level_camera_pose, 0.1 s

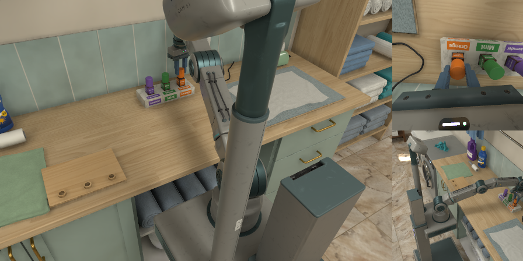R -44 668 1212, 0 100 0, -78 0 -63, 29. Base. Camera 778, 3 64 77, 100 -4 0
R489667553500600500422500437029 B500500500

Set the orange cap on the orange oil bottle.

R489667553500600500422500437041
